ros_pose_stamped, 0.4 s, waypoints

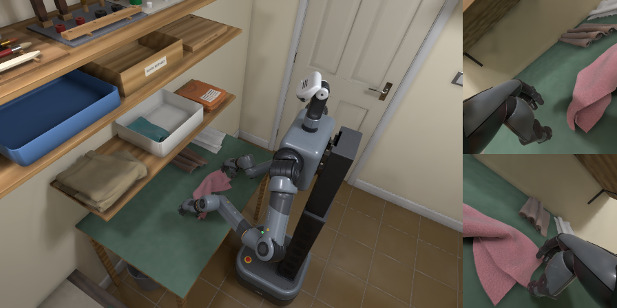R 422 -42 49, 5 -2 -100, 96 -29 6, 48, tips 17 14 124, 27 79 125, 6 79 124, -15 79 121. L 437 322 95, 4 -1 -100, -100 2 -4, 46, tips 17 -15 123, 26 -78 125, 6 -78 125, -15 -78 121. Base. Camera -58 998 1365, 29 -64 -71, -88 -47 7
right_pose: {position: {x: 0.4215, y: -0.0424, z: 0.0493}, orientation: {x: 0.801, y: 0.597, z: 0.015, w: 0.024}}
right_gripper: {position: 0.0484}
right_thumb: {thumb_x: 0.0166, thumb_y: 0.0144, thumb_z: 0.1236}
right_index: {index_x: 0.0265, index_y: 0.0794, index_z: 0.1246}
right_middle: {middle_x: 0.0056, middle_y: 0.0793, middle_z: 0.1244}
right_ring: {ring_x: -0.0155, ring_y: 0.0793, ring_z: 0.1209}
left_pose: {position: {x: 0.4370, y: 0.3223, z: 0.0953}, orientation: {x: -0.699, y: 0.715, z: -0.015, w: 0.011}}
left_gripper: {position: 0.0462}
left_thumb: {thumb_x: 0.0169, thumb_y: -0.0154, thumb_z: 0.1235}
left_index: {index_x: 0.0264, index_y: -0.0784, index_z: 0.1250}
left_middle: {middle_x: 0.0056, middle_y: -0.0777, middle_z: 0.1247}
left_ring: {ring_x: -0.0154, ring_y: -0.0780, ring_z: 0.1210}
base: {forward: 0.0000, left: 0.0000, turn_left: 0.000}

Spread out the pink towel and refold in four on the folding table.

right_pose: {position: {x: 0.4220, y: -0.0352, z: 0.0221}, orientation: {x: 0.811, y: 0.585, z: 0.014, w: 0.025}}
right_thumb: {thumb_x: 0.0166, thumb_y: 0.0145, thumb_z: 0.1236}
right_index: {index_x: 0.0262, index_y: 0.0794, index_z: 0.1247}
right_middle: {middle_x: 0.0056, middle_y: 0.0794, middle_z: 0.1241}
right_ring: {ring_x: -0.0150, ring_y: 0.0788, ring_z: 0.1214}
left_pose: {position: {x: 0.4370, y: 0.3223, z: 0.0951}, orientation: {x: -0.699, y: 0.715, z: -0.015, w: 0.010}}
left_gripper: {position: 0.0458}
left_thumb: {thumb_x: 0.0169, thumb_y: -0.0157, thumb_z: 0.1235}
left_index: {index_x: 0.0260, index_y: -0.0782, index_z: 0.1249}
left_ring: {ring_x: -0.0156, ring_y: -0.0781, ring_z: 0.1214}
